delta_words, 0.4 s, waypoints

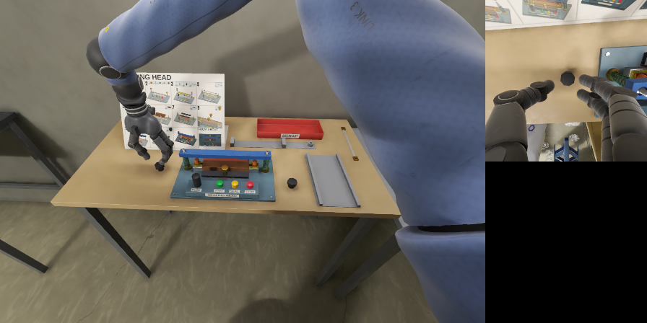R -315 505 557, -1 100 0, 99 1 -16, 42, tips 0 -33 176, 15 32 178, -15 32 178. Base. Head -4 43. Camera 575, 0 69 72, 100 0 0

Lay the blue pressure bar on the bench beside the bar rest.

R right 51 up 74 near 2 cw 25 close 1t500500500i500500500m500500500
